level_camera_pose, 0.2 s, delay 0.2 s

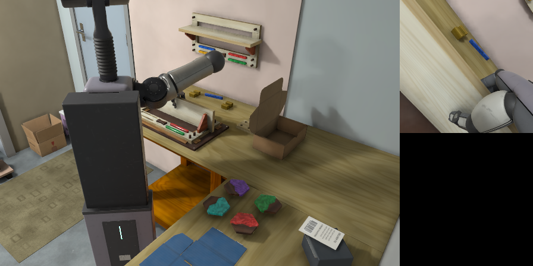R -112 766 1506, -1 100 4, 61 -3 79, 11, tips 13 25 104, 18 49 105, 4 50 105, -10 49 102. Base. Camera 1728, 0 53 85, 100 -1 0
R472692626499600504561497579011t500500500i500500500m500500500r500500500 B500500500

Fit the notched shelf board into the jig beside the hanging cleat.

R472692626499600503561498579015t500498500i500502500m500502500r500502500
